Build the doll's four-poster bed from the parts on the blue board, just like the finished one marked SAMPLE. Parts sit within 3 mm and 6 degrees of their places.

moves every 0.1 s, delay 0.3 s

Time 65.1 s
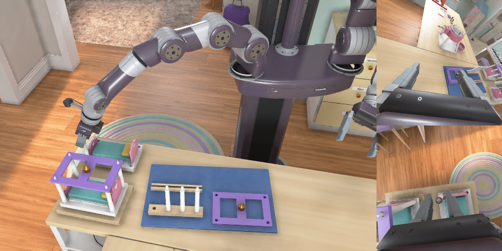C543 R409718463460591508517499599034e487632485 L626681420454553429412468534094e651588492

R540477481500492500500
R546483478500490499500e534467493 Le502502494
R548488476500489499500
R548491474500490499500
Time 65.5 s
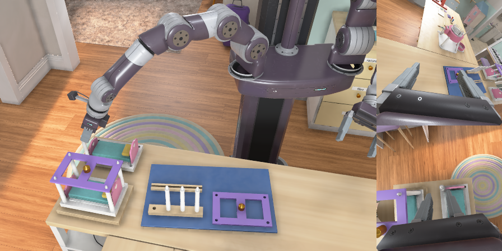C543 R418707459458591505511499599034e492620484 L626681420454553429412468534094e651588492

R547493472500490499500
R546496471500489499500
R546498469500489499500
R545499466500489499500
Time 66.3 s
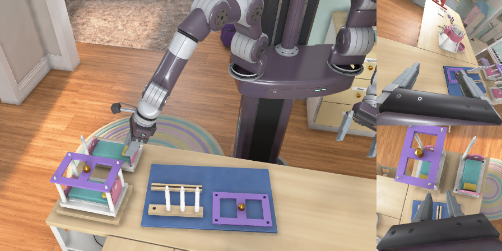C543 R459700435458590493480499598034e517602478 L626681420454553429412468534094e651588492

R537506461500489499500
R534509463500490499500
R525511472499492499500
R516512483499495499500
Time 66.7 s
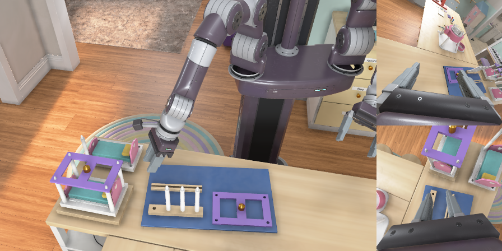C543 R476701418460591486465499594034e525602472 L626681420454553429412468534094e651588492

R507510492
R502507498
R499504500
hold
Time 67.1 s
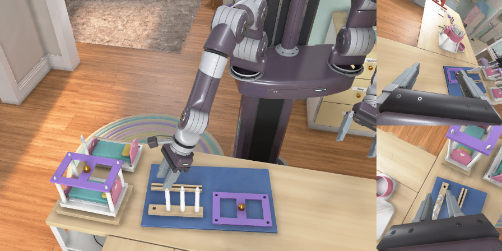C543 R486705408462591483457499590034e529605466 L626681420454553429412468534094e651588492

R499501501
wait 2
R499508502
R500516503500499499500
R500522502
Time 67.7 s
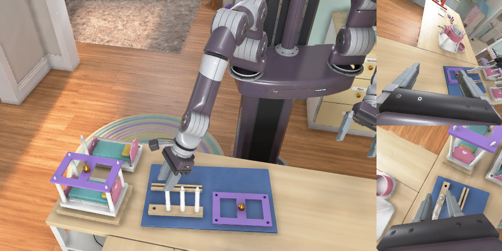C543 R486707408462591482456499590034e529607465 L626681420454553429412468534094e651588492

R499523501
R499519501
R499513501
R499507501
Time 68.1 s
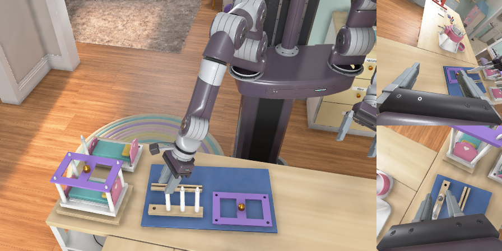C543 R486712408463591482456499590034e528610463 L626681420454553429412468534094e651588492

R499503501
hold
hold
R499500501499500500466
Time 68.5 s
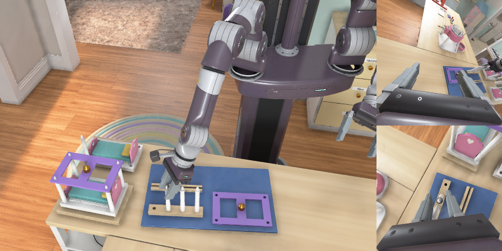C543 R486718408463591482456499590034e528614462 L626681420454553429412468534094e651588492

hold
R499501501
hold
hold
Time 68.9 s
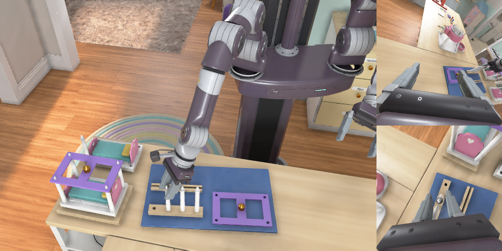C543 R486718408463591482456500590020e528614462 L626681420454553429412468534094e651588492

hold
R499494501
R499487501
R499478501
R499472501
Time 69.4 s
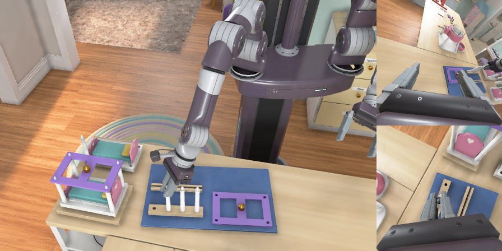C543 R486718408463591482456500590013e528614462 L626681420454553429412468534094e651588492

R498471503
R496474506500500500500
R489478516500499501500
R482481528499498502500
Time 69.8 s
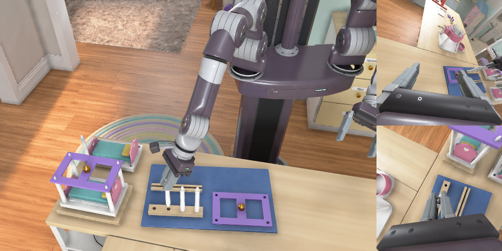C543 R486708408463591481455500590013e529608464 L626681420453553429412468534094e651588492

R476484538499498503500
R472487544499497504500
R470490546499497504500e497492528 Le502502493
R469493545498497503500
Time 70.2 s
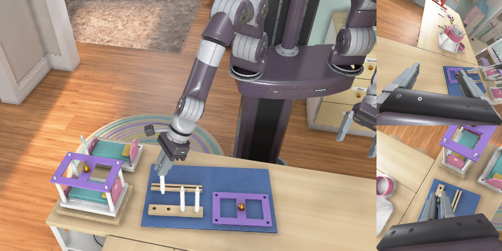C543 R481699416461590479453500589013e529600471 L626681420453553429412467534094e651588492

R468495544499498503500
R466496543499498503500
R464497542500498502500
R463498540500497501500
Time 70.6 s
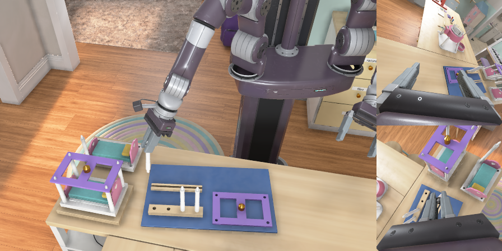C543 R469695435458587475449501586013e526595484 L626681420453553429412467534094e651587492

R463499537501497500500
R464500533501498500500
R466500530500498499500
R468499528500498499500
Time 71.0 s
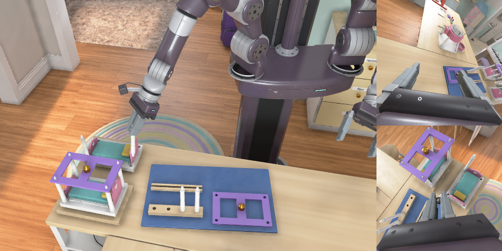C543 R456694452457586472446500584013e517589490 L626681420453553429412467534094e651587492

R469500526501498498500
R466503527502498498500
R462507530503497498500
R459511532503497497500
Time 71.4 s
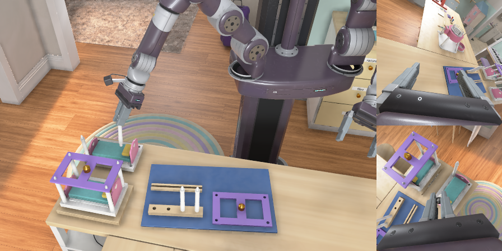C543 R443695464459586471443501582013e506589496 L626681420453553429412467534094e651587492

R458515533503498497500
R461520531503498497500
R466526527502498498500
R475527519502498499500
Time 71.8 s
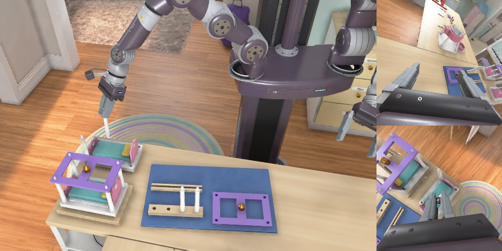C543 R427698476464589472440501580013e496596503 L626681420453553429412467534094e651587492

R486525509
R494518502
R498511500500500500500
R499506501
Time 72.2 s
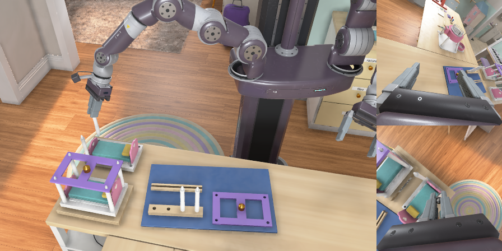C543 R415708486468591474438501579013e486610508 L626681420453553429412468534094e651587492

R499504501
hold
hold
hold
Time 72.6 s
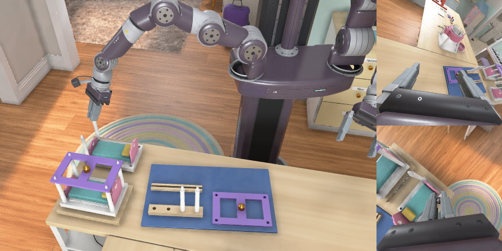C543 R415712486468591474438500579013e484614508 L626681420453553429412468534094e651587492

R499502500
R498503500
R498504499
R498504499
R498503499
R498503500
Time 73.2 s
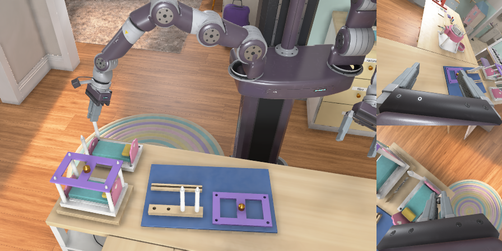C543 R415713486468591474438500578013e483614508 L626681420453553429412468534094e651587492

R499503501
R499503501
R499503501
R499503501
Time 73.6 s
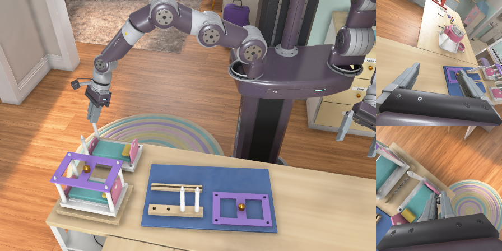C543 R414714485468591474438500578013e483615508 L626681420454553429412468534094e651587492

R499503501
R498504501
R498505501
R499506500
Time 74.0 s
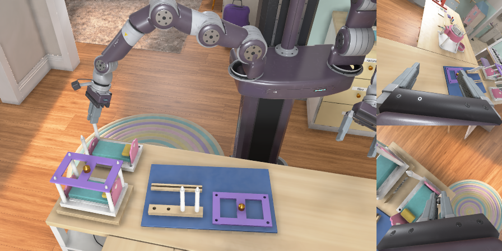C543 R414714485468591474438500578013e483616508 L626681420454553429412468534094e651587492

R499506500
R499506501
R499506501
R499505501
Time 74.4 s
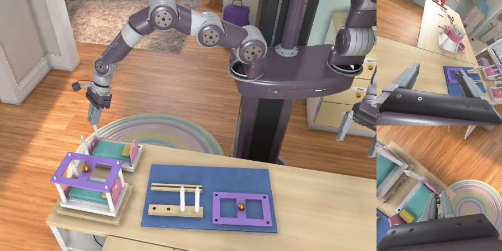C543 R414716485468591474438500578013e482617508 L626681420454553429412468534094e651587492

R498503501500500500521
hold
hold
hold
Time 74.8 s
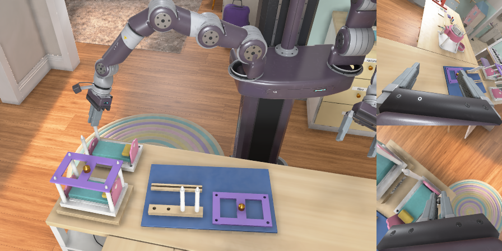C543 R414718485468591474438500578013e482618507 L626681420454553429412468534094e651587492

hold
hold
hold
hold
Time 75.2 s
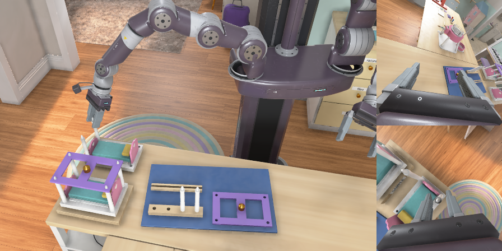C543 R414718485468591474438500578034e482618507 L626681420454553429412468534094e651587492

R499491501
R499480500
R501473497499500500500
R504473493499501501500
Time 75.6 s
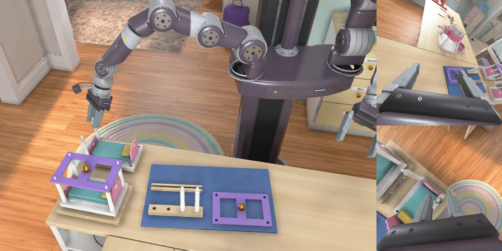C543 R414718485468591474438500578034e482618507 L626681420454553429412468534094e651587492

R511477481498501502500
R518482467497502503500
R523487459496502504500
R526491456496502505500
